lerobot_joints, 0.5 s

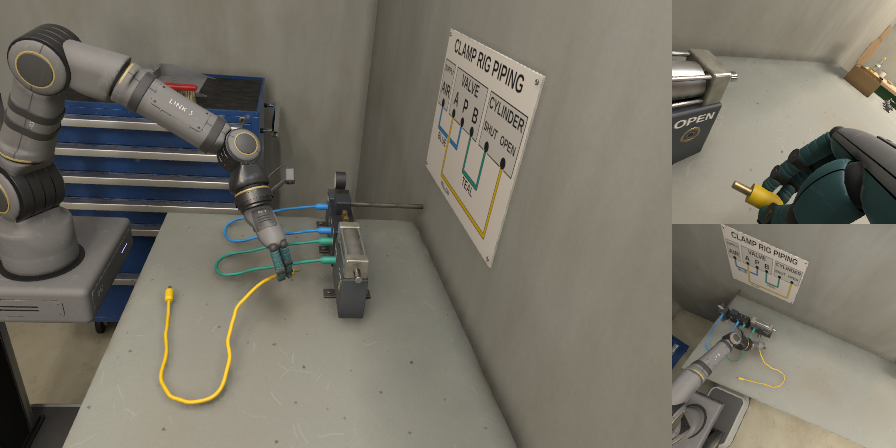R joints 32 18 27 104 -60 48 111, 527 -151 83, 22 0 -97, 25 -97 6, 8, tips 12 27 105, 21 47 106, 5 49 105. Torso joints 487. Base. Camera 523 -857 571, 11 87 -48, 99 -8 9
{"j1.pos": 31.6, "j2.pos": 18.5, "j3.pos": 27.4, "j4.pos": 104.4, "j5.pos": -60.5, "j6.pos": 48.4, "j7.pos": 110.5, "grip.pos": 10, "thumb_x.pos": 11.7, "thumb_y.pos": 27.0, "thumb_z.pos": 104.7, "index_x.pos": 20.8, "index_y.pos": 47.1, "index_z.pos": 106.2, "middle_x.pos": 5.3, "middle_y.pos": 48.9, "middle_z.pos": 105.2, "t1.pos": 487.4, "forward.pos": 0.0, "left.pos": 0.0, "turn_left.pos": 0.0}

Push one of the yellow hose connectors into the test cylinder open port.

{"j1.pos": 21.2, "j2.pos": 34.3, "j3.pos": 23.9, "j4.pos": 86.2, "j5.pos": -60.8, "j6.pos": 67.9, "j7.pos": 125.2, "grip.pos": 0, "thumb_x.pos": 14.9, "thumb_y.pos": 43.0, "thumb_z.pos": 99.7, "index_x.pos": 18.7, "index_y.pos": 37.6, "index_z.pos": 103.2, "middle_x.pos": 4.6, "middle_y.pos": 43.2, "middle_z.pos": 102.6, "t1.pos": 487.4, "forward.pos": 0.2, "left.pos": 0.1, "turn_left.pos": 0.0}
